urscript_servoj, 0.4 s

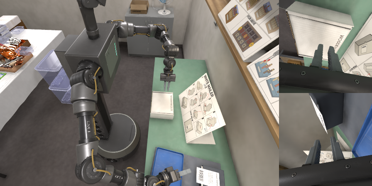R joints 27 64 -64 75 20 21 -12, 605 -497 113, 89 41 -22, -26 4 -97, 25. L joints 79 27 -94 103 -59 -4 71, 492 68 136, 0 -42 -91, 100 -1 1, 14. Torso joints 811. Base. Camera 399 -720 978, -10 65 -75, 99 12 -2
servoj([0.4650, 1.1207, -1.1184, 1.3019, 0.3432, 0.3624, -0.2055]) # right
rq_move(197) # right
servoj([1.3809, 0.4757, -1.6460, 1.7923, -1.0279, -0.0773, 1.2448]) # left
rq_move(223) # left
set_torso([0.811])
set_base([0.000, 0.000, 0.0000])

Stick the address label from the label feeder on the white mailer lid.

servoj([0.5598, 1.0236, -1.1191, 1.1262, 0.2626, 0.4348, -0.2154]) # right
servoj([1.3808, 0.4766, -1.6459, 1.7933, -1.0276, -0.0777, 1.2446]) # left
set_base([0.000, 0.000, 0.0002])
